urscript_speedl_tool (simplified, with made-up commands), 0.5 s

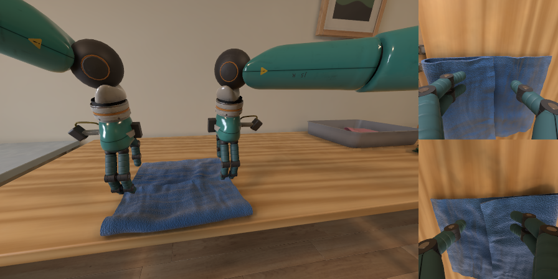R 39 183 372, -3 97 24, 15 24 -96, 71, tips 0 -45 146, 12 43 147, -12 44 147. L -187 185 317, -3 97 23, -14 -24 96, 72, tips 0 45 145, 12 -44 147, -12 -44 147. Base. Head -9 17. Camera 262, 0 30 95, 100 0 0

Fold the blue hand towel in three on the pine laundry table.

right: speedl(in_tool([0.000, 0.000, 0.000, 0.00, 0.00, 0.00]), a=5)
right: rq_move(111)
right: set_thumb([0.000, 0.000, 0.000])
right: set_index([0.000, 0.000, 0.000])
right: set_middle([0.000, 0.000, 0.000])
left: speedl(in_tool([0.000, 0.000, 0.000, 0.00, 0.00, 0.00]), a=5)
left: rq_move(110)
left: set_thumb([0.000, 0.000, 0.000])
left: set_index([0.000, 0.000, 0.000])
left: set_middle([0.000, 0.000, 0.000])
set_base([0.142, 0.002, -0.003])
set_head([0.00, 0.00])
